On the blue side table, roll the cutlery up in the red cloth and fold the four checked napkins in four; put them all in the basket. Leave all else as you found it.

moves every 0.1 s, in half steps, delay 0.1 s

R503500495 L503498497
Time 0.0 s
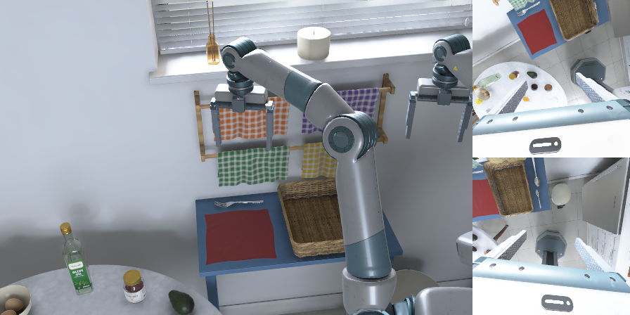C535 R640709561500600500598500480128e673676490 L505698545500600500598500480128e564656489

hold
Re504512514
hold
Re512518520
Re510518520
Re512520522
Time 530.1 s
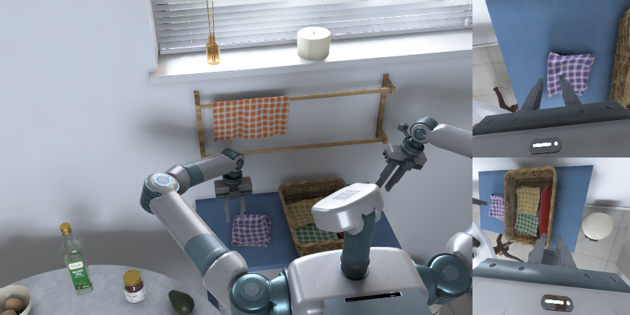C535 R621785600464593510593535509026e707726534 L492824607500600499600500507042e441737541

L495522495500526500500
L497512497
hold
L499500496502502499500
hold
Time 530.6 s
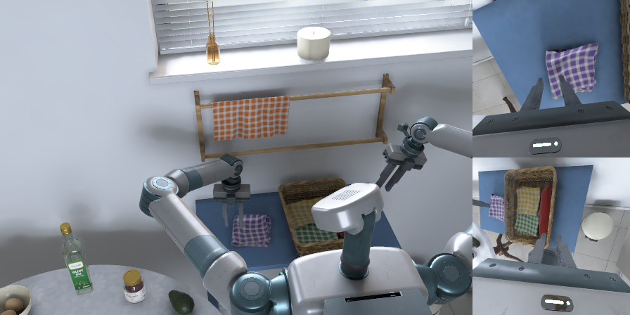C535 R621785600464593510593535509026e707726534 L491828606500600499600500493042e441738541

L499498498
L499498498500500500500
L499502498
L499508498
L501516498
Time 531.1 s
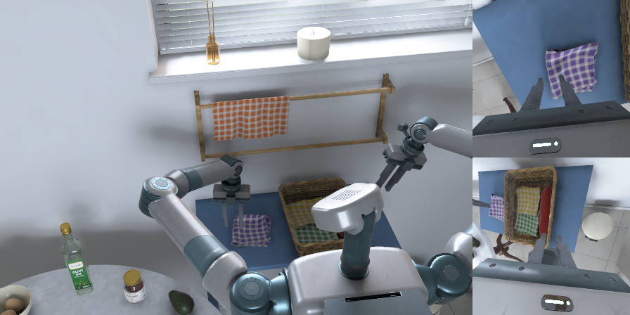C535 R621785600464593510593535509026e707726534 L491829606500600500600500492042e441738541

L501524498
L501528498
L501530498
L501526498
L501522498
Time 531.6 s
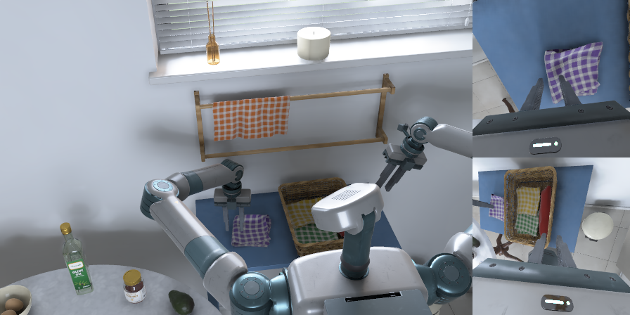C535 R621785600464593510593535509026e707726534 L492834606500600500600500492042e441741542

L499514498
hold
hold
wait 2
L499502496
L499506496
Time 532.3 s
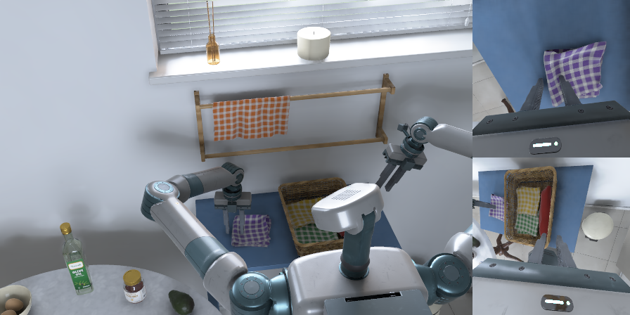C535 R621785600464593510593535509026e707726534 L492836606500600500600500492042e441743542

L499508496
L499506496
L499506496
hold
L499504496
L499504496500500500494
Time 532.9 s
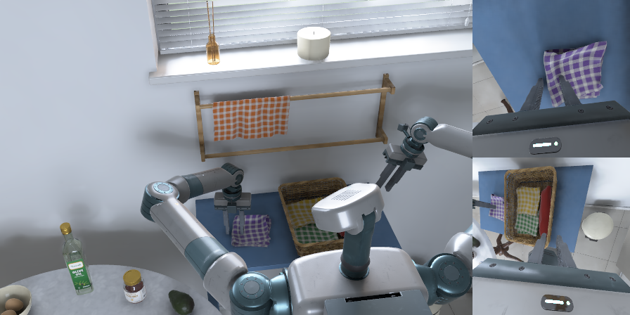C535 R621785599464593510593535509026e707726534 L492837606500600500600500493041e441743542

L501504496
L503504497500500500494
L505504497
L505504497501502502493
L507504496
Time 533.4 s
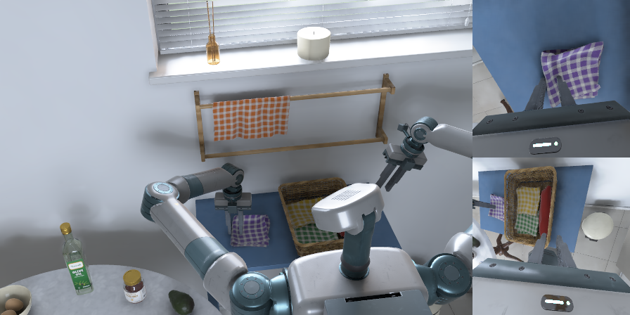C535 R621785599464593510593535509026e707726534 L493837606501600500600499493024e441743542

L507504496501500502493
L509504495
L507504496500500500494
L509504495
L508504498500500500493
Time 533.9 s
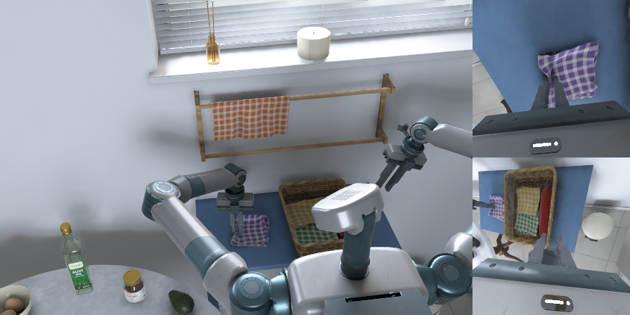C535 R621785599464593510593535509026e707726534 L494837606500600501600500492013e442743543

L510504497498500501493
L508504498498500501495
L510504497500500500495
L507504496500500500495
L507504496
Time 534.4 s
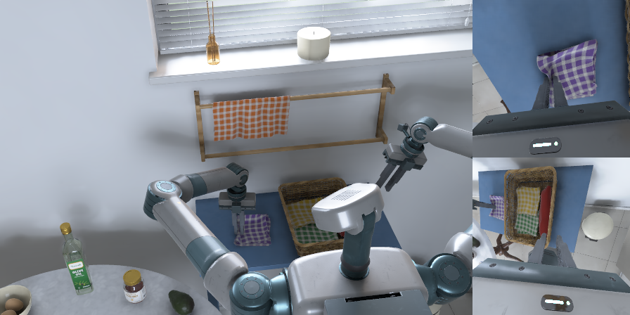C535 R621785599464593510593535509026e707726534 L496837606500600501600500492010e443743543

hold
hold
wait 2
R499498498 L503490497
R501498498 L505476497499498498500
R503498497 L512454497499496498500
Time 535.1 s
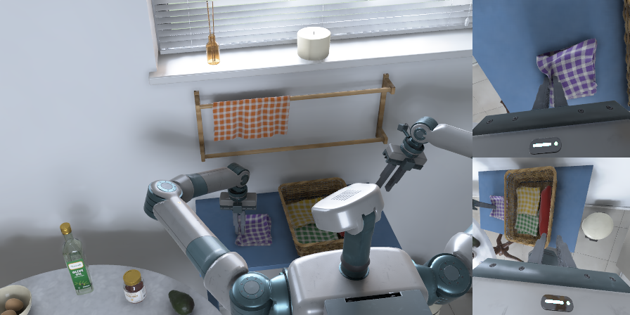C535 R621785600464593510593535509026e707726534 L497836605500600500600500492010e443742544

R507498496 L517438495500494500500
R509496495 L525430493498494501500
R511498495 L528430490498494501500
R511498495 L530432490500492500500e516462504
R514498496501500502500 L533434485500492500500e515460502
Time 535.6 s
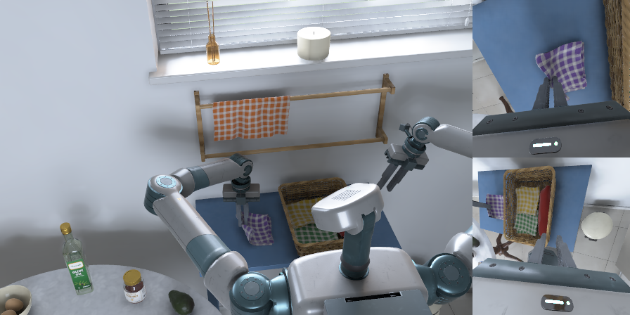C535 R622785599464593510593535509026e708727533 L501825605500600500600500496010e444737544

R515498494 L535436482500490500500e520460505
R519498495e508500490 L538438481499490502500
R519498495 L542438480499490504500
R519498495501500502500 L544438480499490504500
R521498494 L547442475499490504500
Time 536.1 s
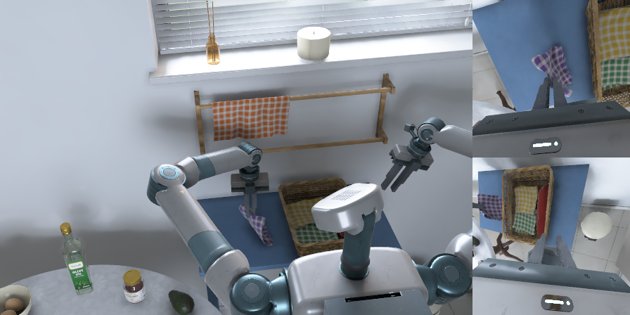C535 R626785599463592510593536509026e710727531 L508812602499600500600501503010e448728544

R521498494499502502500 L550450476499490504500
R521498494 L553464475500492506500
R521498494 L556480479500494508500
R521498494501500502500 L561496479499498511500e564482528
R521498494 L565508480499498511500
